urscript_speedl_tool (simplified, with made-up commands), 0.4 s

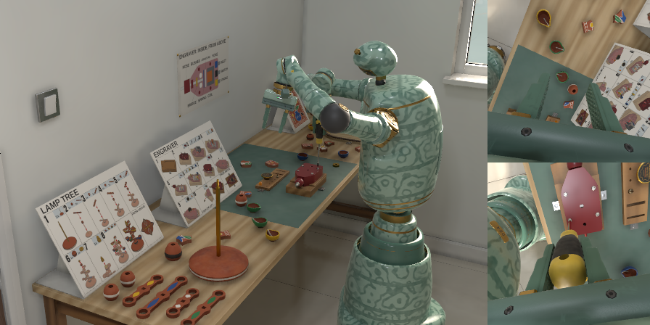R 311 837 2412, -3 100 -5, -90 0 44, 31. L 104 704 2065, -24 96 -14, -95 -20 22, 48. Base. Camera 1079, 0 38 93, 100 -1 0

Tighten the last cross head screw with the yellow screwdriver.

right: speedl(in_tool([-0.002, -0.001, 0.000, 0.14, 0.00, -2.09]), a=5)
right: rq_move(254)
left: speedl(in_tool([0.000, 0.000, 0.000, 0.00, 0.00, 0.00]), a=5)
left: rq_move(144)
set_base([0.000, 0.000, 0.000])
